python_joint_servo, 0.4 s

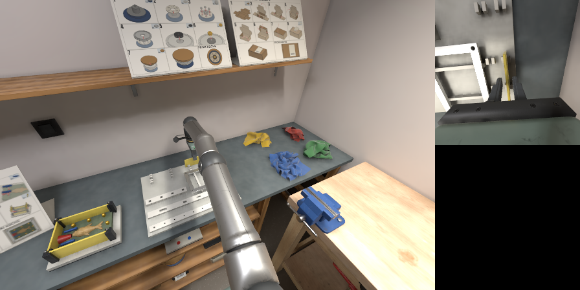R joints 9 76 14 25 -13 80 -93, 774 -79 936, 0 0 -100, 100 -1 0, 22. Torso joints 578. Base. Camera 12 114 1604, 73 -33 -60, -41 -91 0
arm.servo_j([0.158, 1.321, 0.238, 0.438, -0.234, 1.395, -1.620])
arm.gripper.move(0.022)
torso.move(0.578)
base.move(0.000, 0.000, 0.000)

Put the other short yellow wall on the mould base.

arm.servo_j([0.162, 1.320, 0.235, 0.485, -0.236, 1.343, -1.614])
